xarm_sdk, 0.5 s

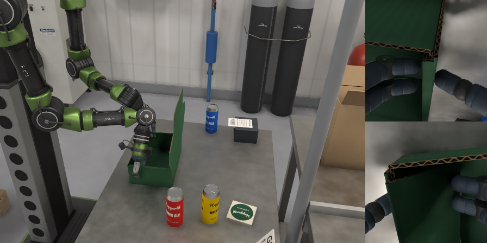R 430 -117 50, -11 8 -99, -5 100 9, 48, tips 0 -33 133, 12 32 134, -12 33 134. L 430 109 69, 40 -12 -91, 1 99 -12, 14, tips 0 16 130, 12 -14 131, -12 -16 131. Base. Camera 797 -1140 943, -16 84 -52, 98 19 1
right.set_servo_cartesian([429.8, -116.5, 50.2, 175.0, -6.1, -176.8])
right.set_gripper_position(323)
right.move_thumb(0.0, -32.6, 133.4)
right.move_index(11.5, 32.3, 134.4)
right.move_middle(-11.5, 32.6, 134.3)
left.set_servo_cartesian([429.9, 108.8, 69.4, -172.2, 23.5, -177.2])
left.set_gripper_position(94)
left.move_thumb(0.0, 16.2, 129.8)
left.move_index(11.5, -13.9, 130.8)
left.move_middle(-11.5, -15.6, 130.9)
base.move(0.0, 0.0, 0.0)

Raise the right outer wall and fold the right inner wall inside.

right.set_servo_cartesian([424.1, -125.4, 35.3, 178.1, -20.4, -176.5])
right.set_gripper_position(306)
right.move_thumb(0.0, -31.4, 132.3)
right.move_index(11.5, 31.2, 133.4)
right.move_middle(-11.5, 31.0, 133.6)
left.set_servo_cartesian([429.9, 109.0, 64.5, -172.2, 23.5, -177.3])
left.set_gripper_position(0)
left.move_thumb(0.0, 14.3, 128.8)
left.move_index(11.5, -10.3, 130.2)
left.move_middle(-11.5, -10.6, 130.2)
base.move(-0.1, 0.0, 0.0)
